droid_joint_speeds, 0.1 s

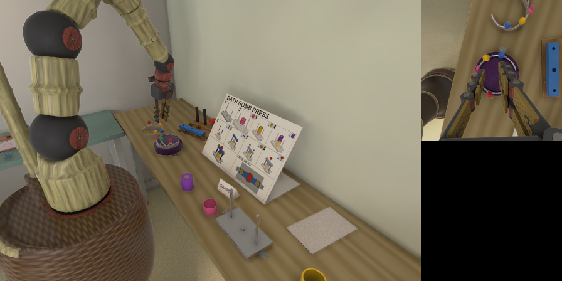R joints -26 17 27 97 26 35 91, 516 322 171, -2 28 -96, 100 8 0, 26. Torso joints 260. Base. Camera -83 -667 687, 59 64 -50, 72 -69 -3

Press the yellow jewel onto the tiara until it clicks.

[0.30, -0.13, 0.10, 0.01, 0.54, 0.19, -0.73, 0.54, 0.000, 0.000, 0.000, 0.00]
